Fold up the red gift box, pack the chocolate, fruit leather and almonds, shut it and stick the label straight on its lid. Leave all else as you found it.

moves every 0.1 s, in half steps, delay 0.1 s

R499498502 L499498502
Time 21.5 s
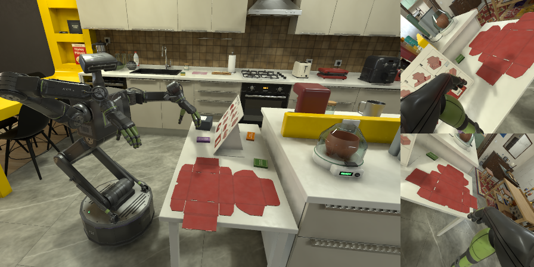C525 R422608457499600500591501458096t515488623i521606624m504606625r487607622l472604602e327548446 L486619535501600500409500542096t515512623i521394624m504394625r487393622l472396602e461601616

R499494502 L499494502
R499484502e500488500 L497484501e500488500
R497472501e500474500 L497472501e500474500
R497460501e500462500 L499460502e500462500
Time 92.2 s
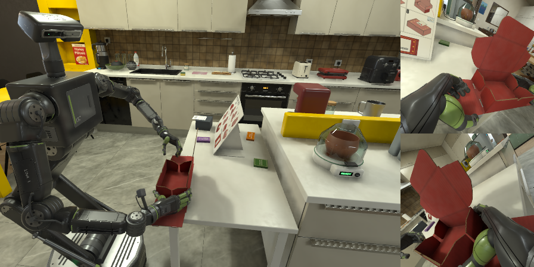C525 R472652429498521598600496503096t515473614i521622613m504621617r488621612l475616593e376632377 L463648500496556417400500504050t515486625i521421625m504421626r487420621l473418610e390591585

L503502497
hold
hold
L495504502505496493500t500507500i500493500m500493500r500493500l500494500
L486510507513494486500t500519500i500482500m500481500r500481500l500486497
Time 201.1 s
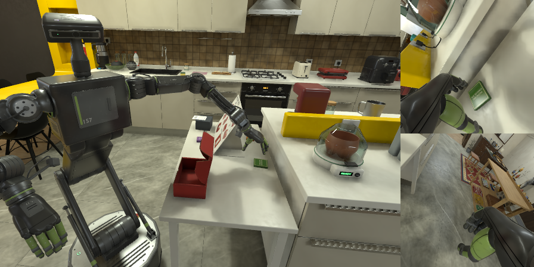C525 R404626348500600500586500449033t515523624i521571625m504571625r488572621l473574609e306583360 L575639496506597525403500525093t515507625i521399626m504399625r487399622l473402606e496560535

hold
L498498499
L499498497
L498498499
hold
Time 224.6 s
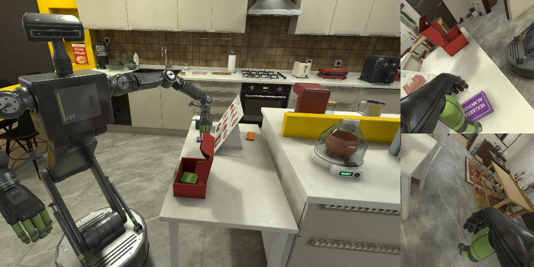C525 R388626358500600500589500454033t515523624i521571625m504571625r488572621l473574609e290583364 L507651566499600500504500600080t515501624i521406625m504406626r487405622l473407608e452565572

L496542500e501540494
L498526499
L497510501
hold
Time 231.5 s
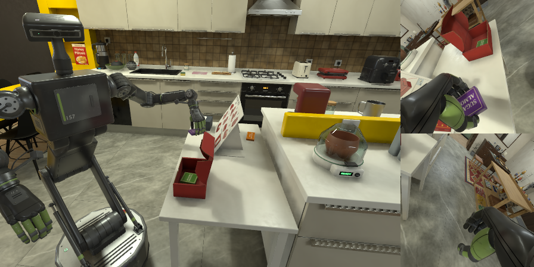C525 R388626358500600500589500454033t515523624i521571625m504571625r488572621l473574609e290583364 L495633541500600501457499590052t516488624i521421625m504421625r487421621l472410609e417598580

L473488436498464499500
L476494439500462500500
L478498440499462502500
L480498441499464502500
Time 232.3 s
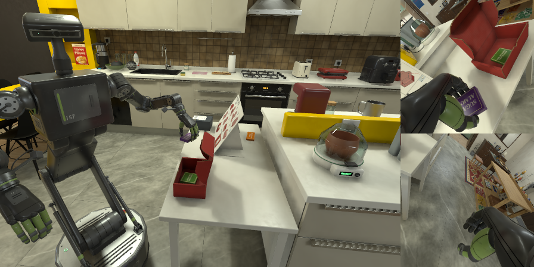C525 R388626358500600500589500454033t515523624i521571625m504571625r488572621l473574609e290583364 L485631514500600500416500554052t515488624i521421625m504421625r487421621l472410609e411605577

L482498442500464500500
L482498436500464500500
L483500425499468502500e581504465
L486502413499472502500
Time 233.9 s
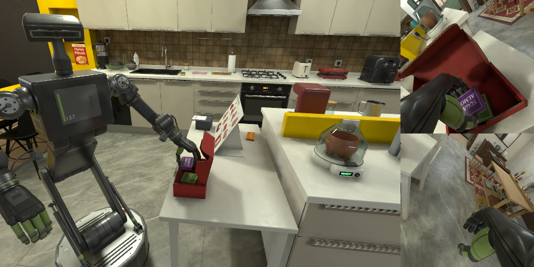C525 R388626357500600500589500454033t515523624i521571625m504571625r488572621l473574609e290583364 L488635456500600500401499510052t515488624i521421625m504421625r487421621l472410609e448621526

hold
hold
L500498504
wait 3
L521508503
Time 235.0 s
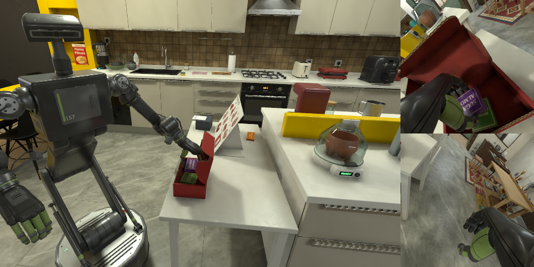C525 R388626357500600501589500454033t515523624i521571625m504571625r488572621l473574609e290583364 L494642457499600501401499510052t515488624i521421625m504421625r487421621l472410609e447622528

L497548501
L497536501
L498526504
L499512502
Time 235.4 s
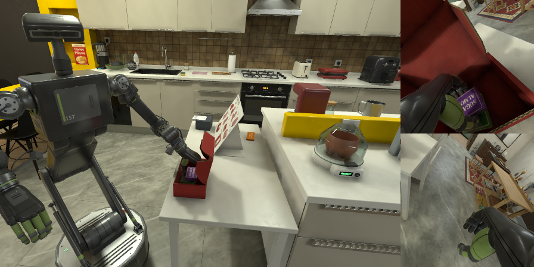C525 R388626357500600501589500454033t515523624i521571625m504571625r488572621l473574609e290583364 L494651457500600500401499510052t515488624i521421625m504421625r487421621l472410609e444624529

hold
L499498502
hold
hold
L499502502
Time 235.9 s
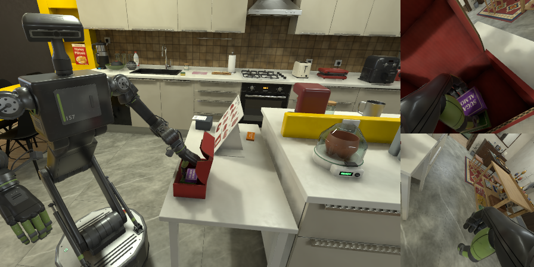C525 R388626357500600501589500454033t515523624i521571625m504571625r488572621l473574609e290583364 L494653457500600500401500510052t515488624i521421625m504421625r487421621l472410609e443624529

L499506502
L499508502
L499508502
L499510502
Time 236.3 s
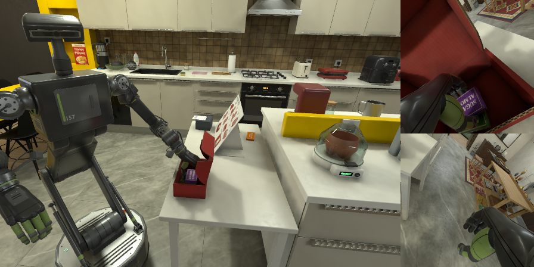C525 R388626357500600501589500454033t515523624i521571625m504571625r488572621l473574609e290583364 L494654457500600500401500510052t515488624i521421625m504421625r487421621l472410609e443624529

L499498502
hold
hold
hold
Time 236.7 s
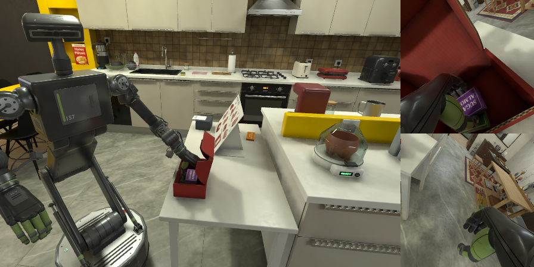C525 R388626357500600501589500454033t515523624i521571625m504571625r488572621l473574609e290583364 L494654457500600500401500510052t515488624i521422625m504421625r487421621l472410609e443624529

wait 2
L500498500t500490499i500504499m501503499
L500498500500502500500t500497500i500501500m500501500r500501500
Lt500501500i500499500m500499500r500499500l500499500
Lt500503500i500497500m500497500r500496500l500497499
Lt500504500i500495500m500495500r500495500l500496499
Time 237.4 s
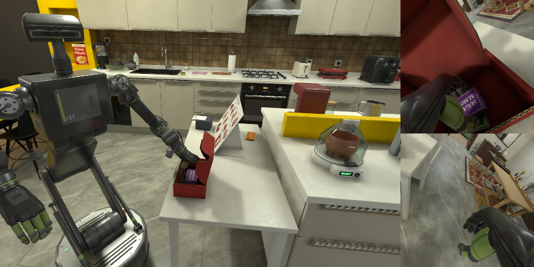C525 R388626357500600501589500454033t515523624i521571625m504571625r488572621l473574609e290583364 L494654457500600501401500511054t515490624i521420625m504420625r487420621l472409609e443624529

L499494502l500499500
L499484502t500501500i500497500m500497500r500497500l500503501
L501468503l500505501
L501448503
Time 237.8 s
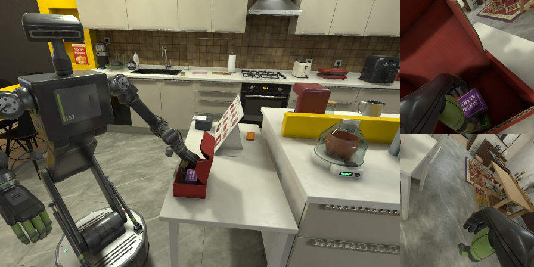C525 R388626357500600501589500454033t515523624i521571625m504571625r488572621l473574609e290583364 L494652457500600501401500511062t515493624i521416625m504416625r487415621l473410609e443624529

L499430502
L495428502t500499500
L484434502
L456440507
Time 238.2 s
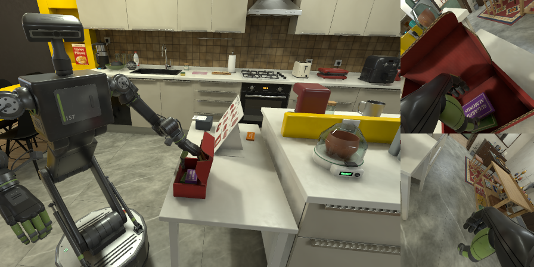C525 R388626357500600501589500454033t515523624i521571625m504571625r488572621l473574609e290583364 L493639457500600500401500511062t515492624i521415625m504415625r487415621l473413609e447622527

L432448512
L429462517
L437470518500500500500e523476523
L446476520e569422552
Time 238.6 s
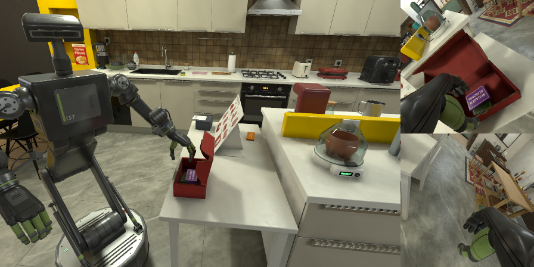C525 R388626357500600501589500454033t515523624i521571625m504571625r488572621l473574609e290583364 L480629459500600500401500511062t515492624i521415625m504415625r487415621l473413609e447622525

L465486520e566420549
L485498513e532460523
hold
hold
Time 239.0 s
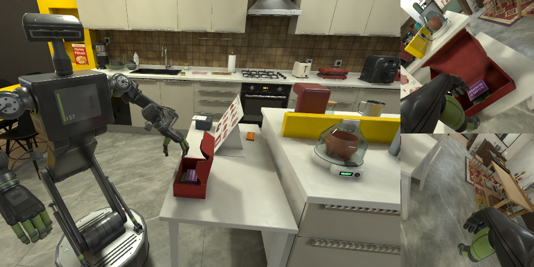C525 R388626358500600501589500454033t515523624i521571625m504571625r488572621l473574609e290583364 L474627462500600500401500511062t515492624i521415625m504415625r487415621l473413609e457610533

hold
B499501499
B497503498
B494505496
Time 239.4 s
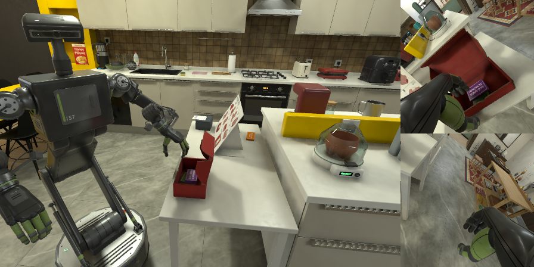C525 R388626357500600501589500454033t515523624i521571625m504571625r488572621l473574609e290583364 L474627461500600500401500511062t515492624i521415625m504415625r487415621l473413609e458610534

B490508493
B487511491
B485514489
L500498504 B482516487
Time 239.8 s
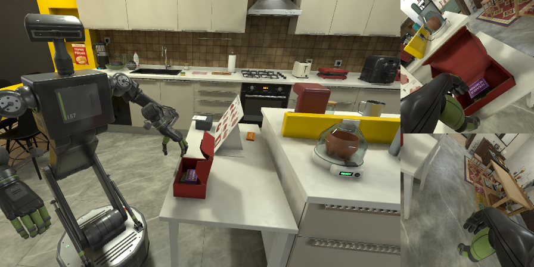C525 R384626363500600501588500452033t515523624i521571625m504571625r488572621l473574609e287583370 L472626465500600500401500513062t515492624i521415625m504415625r487415621l473413609e458610537

B479519485
B476521483
B474524481
B471526479
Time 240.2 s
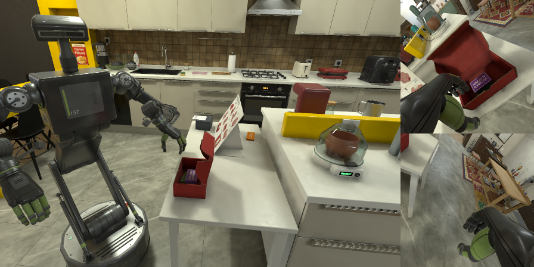C525 R377626374500600501585500448033t515523624i521571625m504571625r488572621l473574609e281583385 L470627472500600500402500518062t515492624i521415625m504415625r487415621l473413609e459610544

B468528477
B466531476
B464533474
B462535472
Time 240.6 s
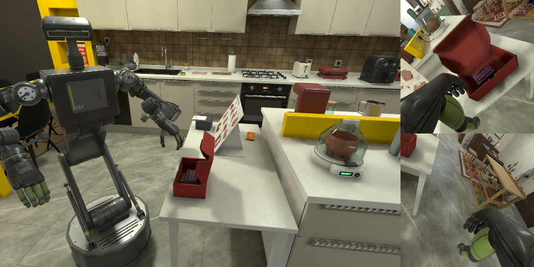C525 R367626392500600501581500442033t515523624i521571625m504571625r488572621l473574609e272583408 L466626483500600500403500525062t515492624i521415625m504415625r487415621l473413609e460610555

B460537470
B458539469
B456541468
B454542467
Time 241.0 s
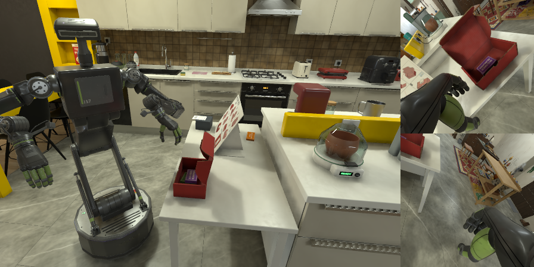C525 R355626418500600501575500434033t515523624i521571625m504571625r488572621l473574609e261583448 L463626499500600500406500535062t515492624i521415625m504415625r487415621l473413609e465610572

B452544465
B451545464
B450547463
B448548463
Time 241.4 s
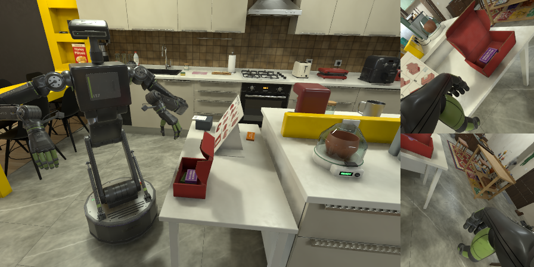C525 R346626444500600501568500427033t515523624i521571625m504571625r488572621l473574609e256583477 L461626513500600500410500543062t515492624i521415625m504415625r487415621l473413609e469610585

B447549462
B447549461
B446550460
B445551459
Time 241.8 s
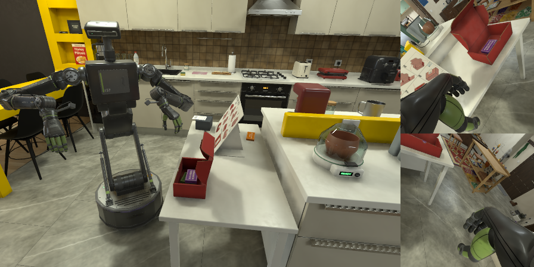C525 R338626481500600501558500419033t515523624i521571625m504571625r488572621l473574609e253583530 L461626535500600500416500555062t515492624i521415625m504415625r487415621l473413609e480610606

B445552459
B444552459
B444552459
B444552459
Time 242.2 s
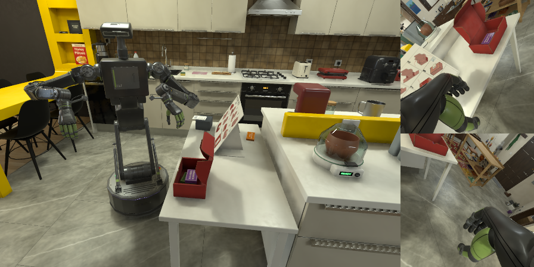C525 R335626511500600500549500413033t515523624i521571625m504571625r488572621l473574609e255583564 L463626552500600500423500564062t515492624i521415625m504415625r487415621l473413609e488610618

B445552459
B445552460
B445552460
B445551460
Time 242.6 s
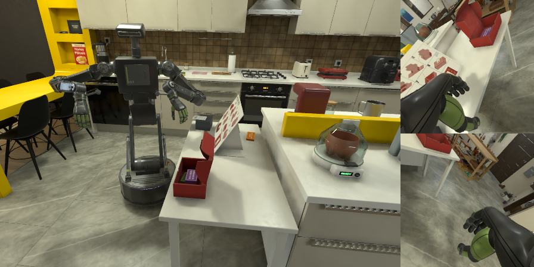C525 R335626547500600500538500407033t515523624i521571625m504571625r488572621l473574609e263583609 L468626571500600500431500573062t515492624i521415625m504415625r487415621l473413609e501610634

B446550460
B447549462
B449548462
B450547463
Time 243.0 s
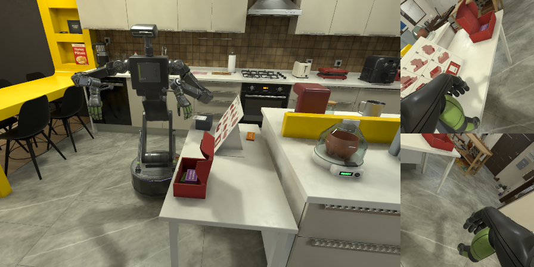C525 R340626580500600500527500404033t515523624i521571625m504571625r488572621l473574609e276583651 L475626589500600500440500580062t515492624i521415625m504415625r487415621l473413609e515610648

B451546464
B452544465
B454542466
B455541468
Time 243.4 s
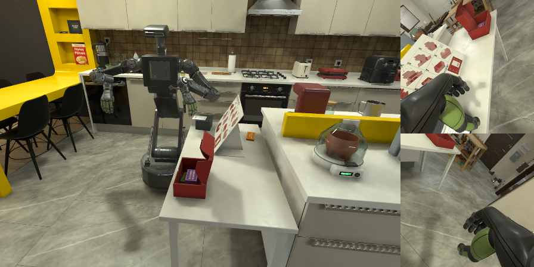C525 R348626610500600500516500401033t515523624i521571625m504571625r488572621l473574609e292583688 L483626604500600500449500586062t515492624i521415625m504415625r487415621l473413609e529610658

B457539469
B459537470
B461535472
B464533474
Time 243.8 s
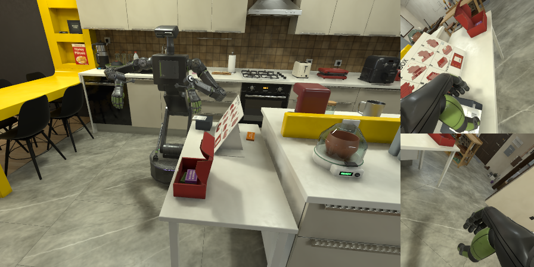C525 R357626635500600500507500400033t515523624i521571625m504571625r488572621l473574609e309583718 L491626616500600500458500591062t515492624i521415625m504415625r487415621l473413609e542610666

B466531475
B468529477
B470527479
B473524481
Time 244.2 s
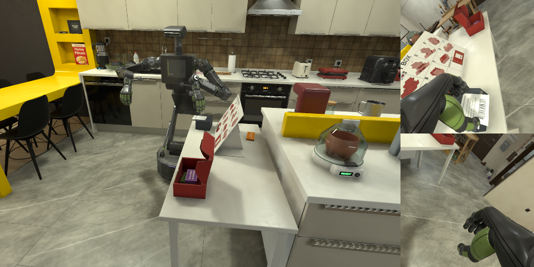C525 R367626656500600500499500400033t515523624i521571625m504571625r488572621l473574609e328583746 L499626626500600500465500594062t515492624i521415625m504415625r487415621l473413609e556610673

B476522482
B479519484
B482517486
B484514489
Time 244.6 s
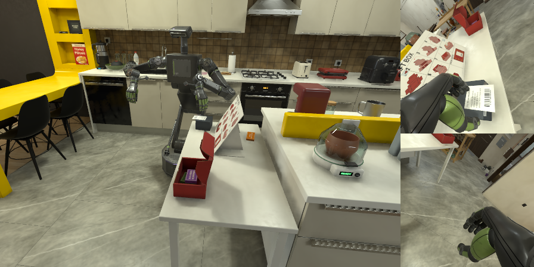C525 R374626668500600500494500400033t515523624i521571625m504571625r488572621l473574609e339583760 L504626632500600500470500595062t515492624i521415625m504415625r487415621l473413609e563610675

B487511491
B490508493
B493506495
B496504497
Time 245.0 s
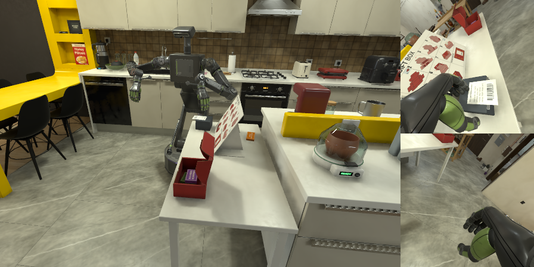C525 R377626673500600500492500400033t515523624i521571625m504571625r488572621l473574609e344583765 L506626634500600500472500596062t515492624i521415625m504415625r487415621l473413609e566610677

hold
hold
hold
hold
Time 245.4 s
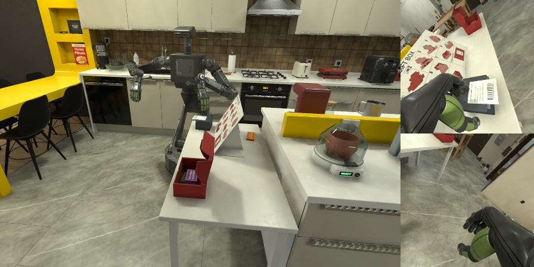C525 R377626674500600500491500400033t515523624i521571625m504571625r488572621l473574609e345583767 L506627634500600500472500596062t515492624i521415625m504415625r487415621l473413609e567610677

hold
hold
R524496489498490499500 L523502503500504500500m500499500r500499500l500499500
R548494475496480498500 L547506507501508498500
R571490463495472498500 L569510513499512497500
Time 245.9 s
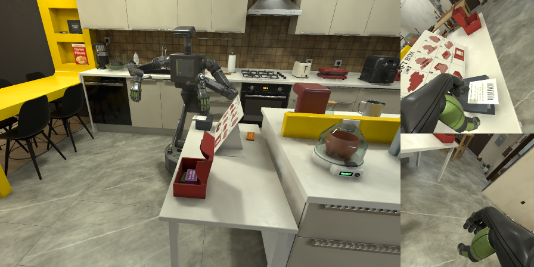C525 R379626673501600500494500400033t515523624i521571625m504571625r488572621l473574609e346585765 L508627635500600500473500596062t515492624i521415625m504415625r487414621l473412609e569609678

R583488455495468496500 L581514514499516497500
R588488453493466495500 L587514516500516496500
R586488453493464495500 L585512515500514496500
R574490460493468495500 L572510514501512498500e578360547
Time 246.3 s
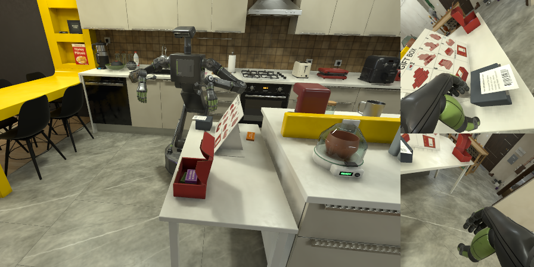C525 R396624664504600496517496402033t515523624i521571625m504571625r488572621l473574609e350597752 L524630637503600500484501599062t515492624i521415625m504414625r487414621l473412609e588596691

R560492467495474498500 L558508512501510498500e554338521
R554492471495478498500 L552508512499510497500
R564492464495474496500 L558512512499512497500e495302487
R576490457493468495500 L572514516499514497500e477324497
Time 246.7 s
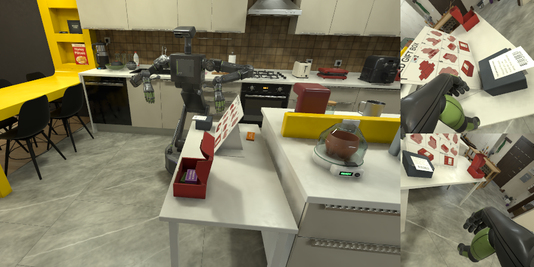C525 R412622655508600494539491408033t515523624i521571625m504571625r488572621l473574609e358604735 L539633640506600499494501600062t515492624i521415625m504414625r487414621l473412609e599551695

R584488454493466495500 L582514518499514497500
R587488455493464495500 L585514520499516497500
R590492459493466495500 L582516512500518496500
R594498465493468495500 L581518500500518496500
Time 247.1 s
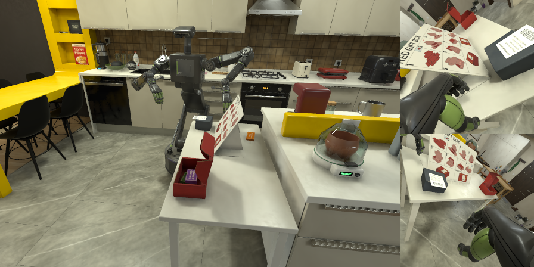C525 R428620646512599492559487420033t515523624i521571625m504571625r488572621l473574609e365606722 L554636644507600498504502600062t515492624i521415625m504414625r487414621l473412609e596533698

R596500470493470495500 L579520493500520496500
R597500473493470495500 L579520489501522494500
R597502473493470495500 L579520484501522494500
R597502473493470495500 L577520483500522496500t500504500i500496500m500497500r500497500l500497500
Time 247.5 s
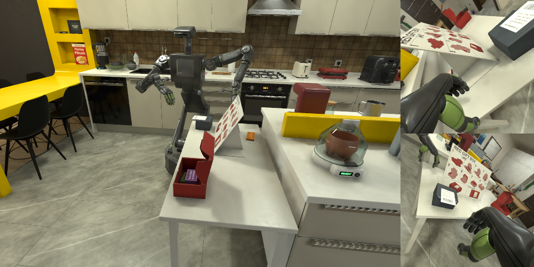C525 R449620639517598492575481437033t515523624i521571625m504571625r488572621l473574609e377608709 L572640642511599497519501598062t515492624i521415625m504414625r487414621l473412609e597531703

R597502473493470495500 L566518468499516497500t500515500i500484500m500485500r500488500l500488495
R597502473493468495500 L552516446t500519499i500483500m500481500r500484500l500488495
R595502472493470495500 L540516433t500515498m500485500
R595502472493470495500 L533514429i500494499r500493500l499493497
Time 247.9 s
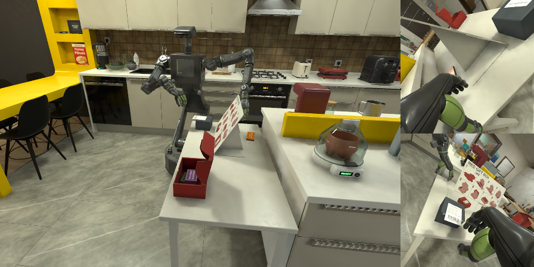C525 R474621632523597493588476460033t515523624i521571625m504571625r488572621l473574609e396606694 L589645633512599496530500595096t515508624i521398625m504398625r487400622l473401605e599539701

R579502478495476498500 L521510431r500495500l499496498
R557498485495482498500e548476471 L509504434499498497500
R539498491495488498500e526474476 L500502439
R518496495497494497500e513482486 L496502444l500499499
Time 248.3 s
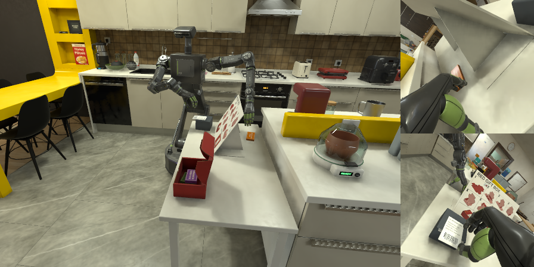C525 R489622627526596494593474475033t515523624i521571625m504571625r488572621l473574609e406602689 L593648619513599496530500596096t515512623i521396625m504394625r487394621l472397603e597543692

L498502455
R498498504500500500500 L499498478
hold
hold
